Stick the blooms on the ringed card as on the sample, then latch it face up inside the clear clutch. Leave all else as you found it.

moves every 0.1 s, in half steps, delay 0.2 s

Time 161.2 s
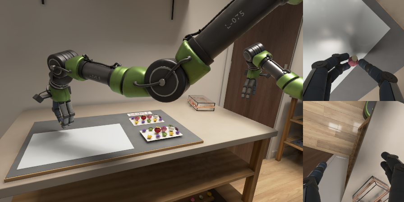C516 R639553490500600499429500429123t500429645i512570646m488570646e660535407 L420569407506600507419500559018t500519645i512482646m488487647e512517360

L516500495538500471500
L516504495537500472500
L514506496535500473500
L514512496527500478500
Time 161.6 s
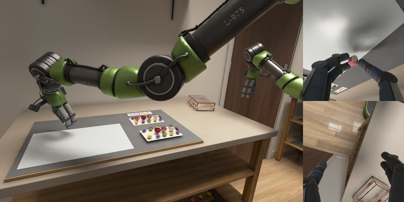C516 R639553490500600499429500429123t500429645i512570646m488570646e660535407 L423569407523593528419502559017t500519645i512482646m488487647e507514356

L513516498519500485500
L512524499
L509528500
L505522498
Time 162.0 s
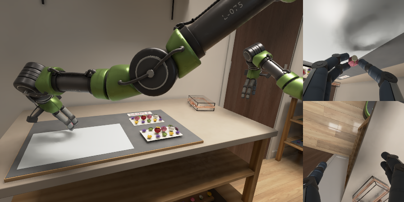C516 R639553490500600499429500429123t500429645i512570646m488570646e660535407 L425571407535583543420503560017t500519645i512482646m488487647e503511352

L503510499
L501502498500500500500
hold
hold
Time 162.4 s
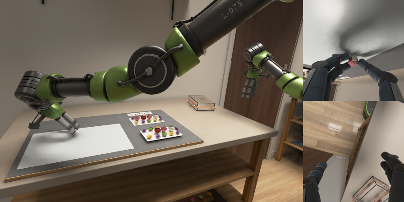C516 R639553490500600499429500429123t500429645i512570646m488570646e660535407 L426575407536582545420503560017t500519645i512482646m488487647e502510352

hold
Lt500499500i500502500m500501500
Lt500501500i500501500m500501500
Lt500502500i500498500m500498500
Lt500503500i500497500m500497500
Lt500504500i500495500m500495500
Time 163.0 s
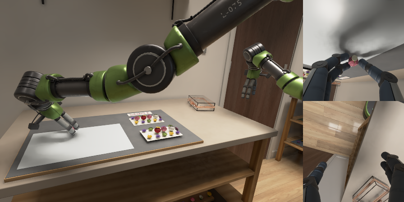C516 R639553490500600499429500429123t500429645i512570646m488570646e660535407 L426575407536582545420503560018t500520645i512482647m488487647e502509352

Lt500505500i500494500m500490500
Lt500503500i500496500m500490500
Lm500493500
hold
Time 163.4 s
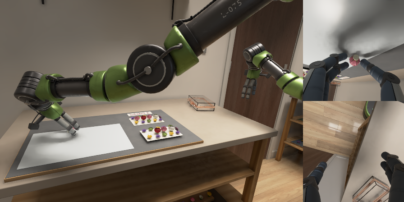C516 R639553490500600499429500429123t500429645i512570646m488570646e660535407 L426575407536582545420503560029t500525645i512477647m488481647e502510352

hold
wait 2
L500486496
L495470488
L494458486498504504500
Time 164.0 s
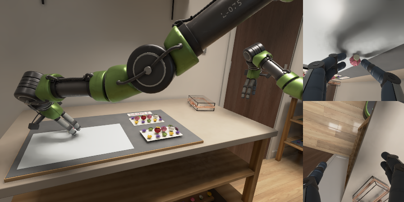C516 R639553490500600499429500429123t500429645i512570646m488570646e660535407 L426575407536582545420503560032t500525645i512476647m488476647e502510352

L500458491492512511500
L509466500484522521500
L518476509478530529500
L525482513474536536500
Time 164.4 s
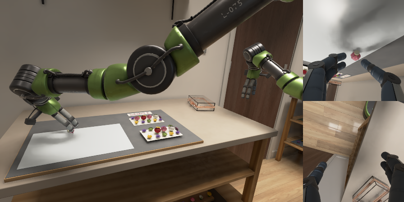C516 R639553490500600499429500429123t500429645i512570646m488570646e660535407 L424570405536583543421502562032t500525645i512476647m488476647e502510352

L529486518472540540500
L531488519471542541500
L531490519471542541500
L529490518473540538500
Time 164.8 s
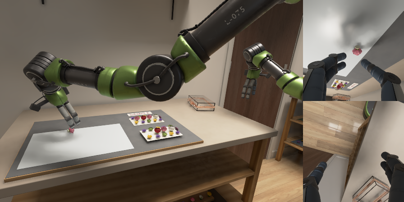C516 R639553490500600499429500429123t500429645i512570646m488570646e660535407 L427567407525594524435498576032t500525645i512476647m488476647e508515355

L526492514476536532500
L519494510481526524500
hold
L506498501495506504500
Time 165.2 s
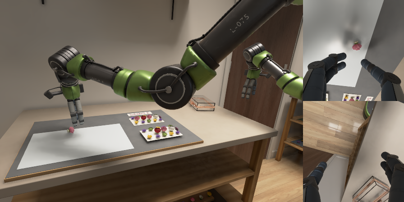C516 R639553490500600499429500429123t500429645i512570646m488570646e660535407 L431566409506600505455498589032t500525645i512476647m488476647e516521359

L503496499499502502500
hold
hold
L499500502491488513500
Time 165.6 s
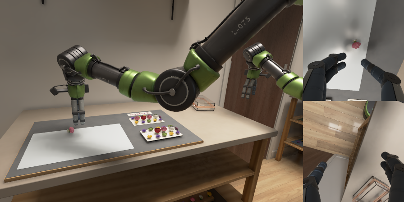C516 R639553490500600499429500429123t500429645i512570646m488570646e660535407 L432566410500600500461500592032t500525645i512476647m488476647e518522359

L495506504482476525500
L492510507472466535500
L491512509467462541500
L488510510466460543500
